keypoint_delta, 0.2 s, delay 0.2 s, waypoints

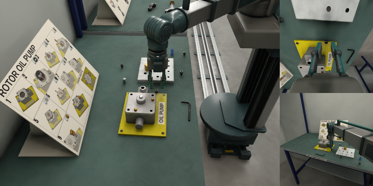R 45 565 676, 0 100 -1, 100 0 -1, 28. Base. Camera 1477, -2 67 74, 100 3 0

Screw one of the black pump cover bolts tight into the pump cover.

R500506500500499501500499500 B500500500
